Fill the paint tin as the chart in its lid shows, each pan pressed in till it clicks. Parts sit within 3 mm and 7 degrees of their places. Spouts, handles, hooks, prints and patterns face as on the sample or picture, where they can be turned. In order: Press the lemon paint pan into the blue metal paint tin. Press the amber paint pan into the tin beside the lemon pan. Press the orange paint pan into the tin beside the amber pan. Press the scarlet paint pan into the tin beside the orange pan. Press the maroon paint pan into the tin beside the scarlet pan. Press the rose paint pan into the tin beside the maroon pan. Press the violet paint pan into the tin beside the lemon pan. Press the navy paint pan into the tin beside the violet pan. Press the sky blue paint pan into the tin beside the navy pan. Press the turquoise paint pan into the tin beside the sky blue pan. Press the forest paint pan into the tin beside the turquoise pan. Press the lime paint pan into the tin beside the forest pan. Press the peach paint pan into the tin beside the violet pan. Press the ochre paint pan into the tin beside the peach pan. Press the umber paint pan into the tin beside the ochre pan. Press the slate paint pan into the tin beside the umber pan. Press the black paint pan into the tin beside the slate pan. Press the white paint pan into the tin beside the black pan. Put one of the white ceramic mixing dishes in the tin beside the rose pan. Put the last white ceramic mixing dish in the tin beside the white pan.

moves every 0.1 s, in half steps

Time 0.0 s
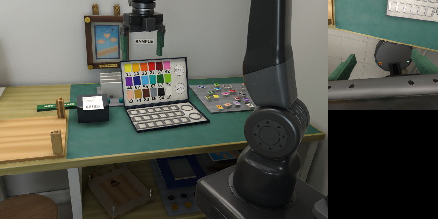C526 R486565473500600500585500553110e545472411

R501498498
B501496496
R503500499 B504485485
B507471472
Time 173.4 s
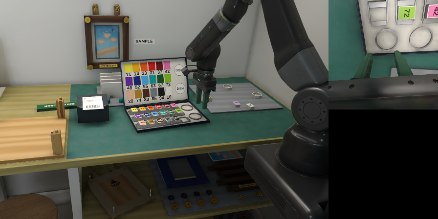C526 R548629526500600500462500592043e565493479

R612500549
R612500549500496500500
R613500547500496500500
R613502547502496498500
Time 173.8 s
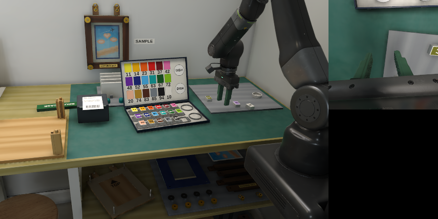C526 R569629536499600499459500591043e579493488

R611504547502496498500
R607508546500496500500
R601512542500496500500
R582512536
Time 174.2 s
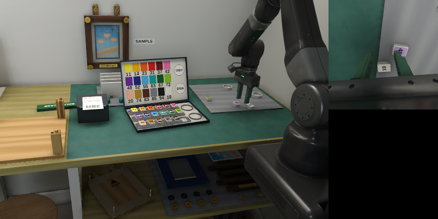C526 R596631548499600500456500590043e592496496

R560510525500498498500
R536506514
R515502505
R504500501
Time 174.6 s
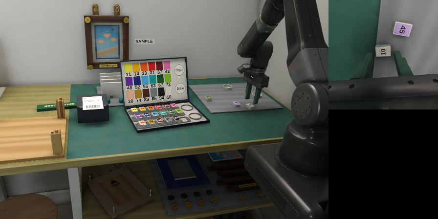C526 R605633552500600499455500589043e597498499

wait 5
R498498498
hold
hold
hold
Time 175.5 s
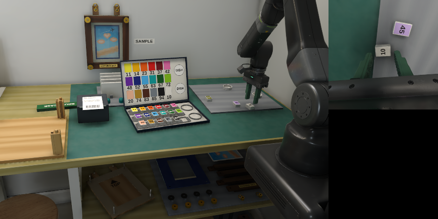C526 R605633552500600500455500589043e597498499

R498508498500504500500
R499516496500506500500
R499524496500506500500
R500526498
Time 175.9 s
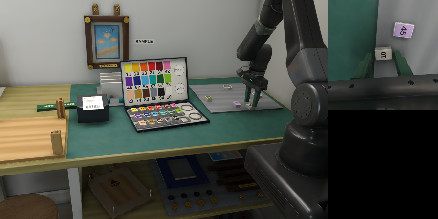C526 R605637551500600500459500591043e596500501

R500520498
R500512498502500500460
R500506498502500500460
R500500498500500500460
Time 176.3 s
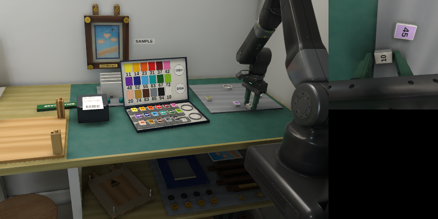C526 R605640551500600500459500591043e596502503

hold
R500498500500500500467
hold
hold
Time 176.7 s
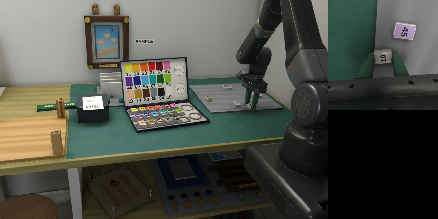C526 R605640552500600500459500591033e596502503

R498494498
R498486498
R497470495500504500500
R493458494500510500500
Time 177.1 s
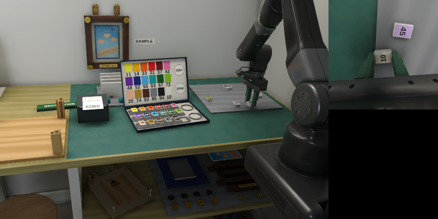C526 R604637551500600500460500592033e596500501

R480456489500524500500
R465464482500542500500
R446480474500562500500
R433492469500578500500
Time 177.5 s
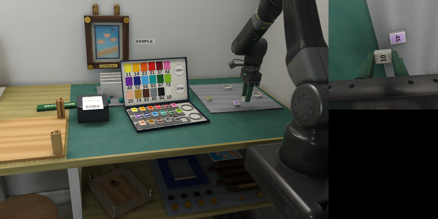C526 R595629547500600500498500600033e592495495

R428498466500586500500
R424498465500592500500
R422498465500594500500
R422500463500594502500
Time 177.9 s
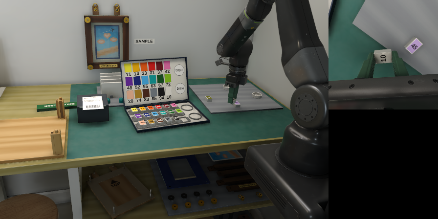C526 R578629540501600500562499578033e582493489

R424500463500594502500
R424498465500594502500
R424498465500592502500
R424500463500592500500
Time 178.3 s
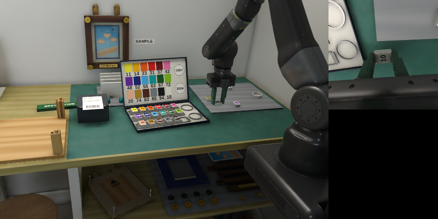C526 R563629533500600500596500528033e573493484

R424500463500594500500
R424500463500594502500
R424502463500594502500
R426508465500594502500
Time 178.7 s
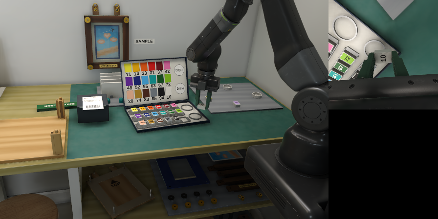C526 R544630524500600500587500450033e564493478

R428514466500590500500
R432518467500584500500
R444518474502570502500
R459516481502552502500
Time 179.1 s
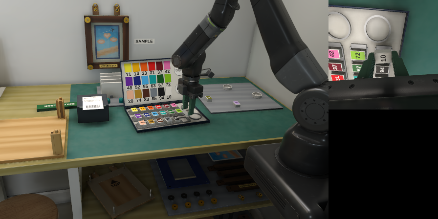C526 R531634518501600500549500413033e554497475

R478510487500532502500
R491504494500516500500
R498500498
hold
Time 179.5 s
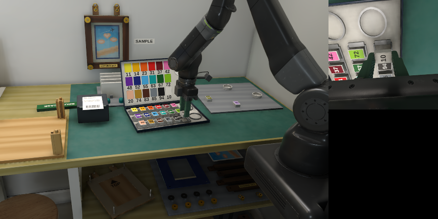C526 R527636517500600500535500406033e552498474

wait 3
R504498499
R506498499
hold
hold
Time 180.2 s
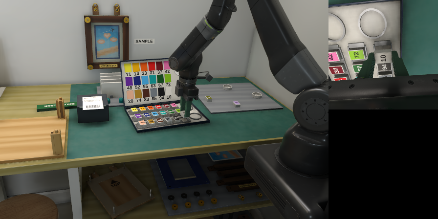C526 R528636517500600500535500406033e552498474

hold
R502502498
R502508500
R502514500
R502514498
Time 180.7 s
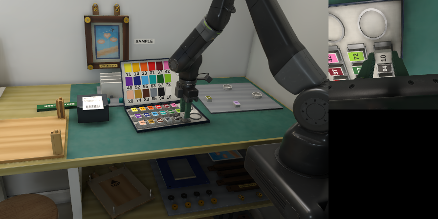C526 R528637517500600500535500406033e551499475

R502514498
R502514498
R502516498
R502516498
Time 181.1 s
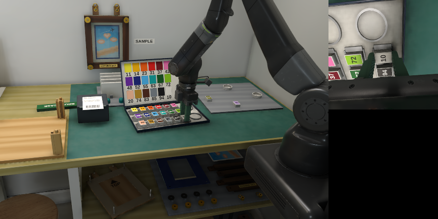C526 R528640517500600500535500406033e549501477

R502524498
R502530498
R502532498
hold
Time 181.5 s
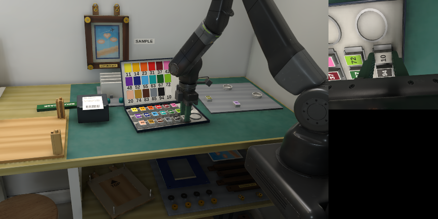C526 R528641517500600500535500406033e549502477

hold
R502514498
R502502498500500500510
R502498498
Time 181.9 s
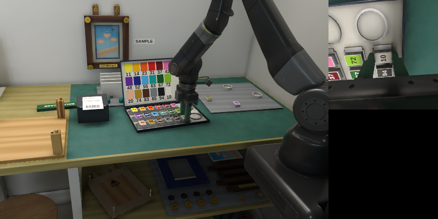C526 R528641517500600500535500406033e550501477

hold
hold
hold
R502492498
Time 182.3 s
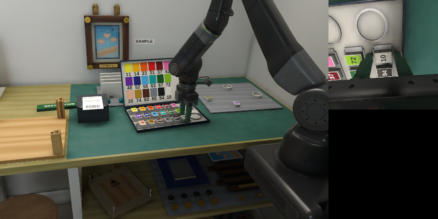C526 R528641517500600500535500406043e549501477

R502484498
R503468503
R508454510500500500515
R521454525
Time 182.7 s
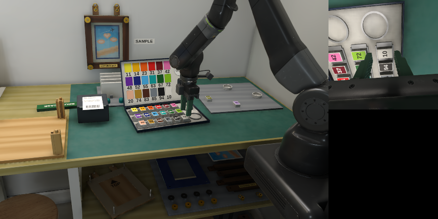C526 R529633519500600500535500406043e553497475

R533464544
R549478568
R561490585
R569498595
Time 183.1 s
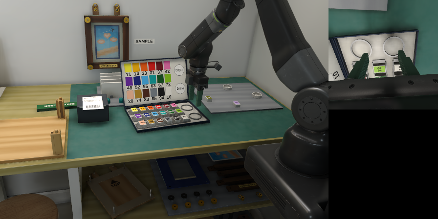C526 R540629535500600500535500406058e561497481

R571500599
R573500600
R573498600
R572498600
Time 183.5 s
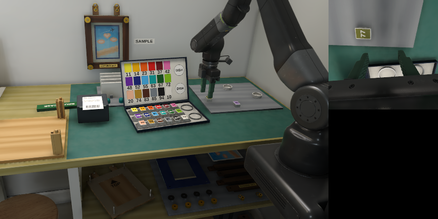C526 R556629558500600500535500406058e570502494

R570498601
R570498601
R571500599
R571502599
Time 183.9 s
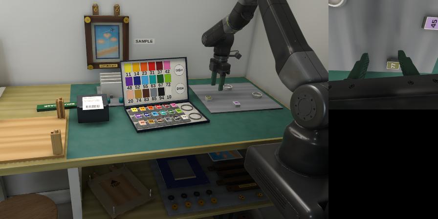C526 R571629580500600500535500406058e578511507

R571506599
R567510594
R562512589
R552512573
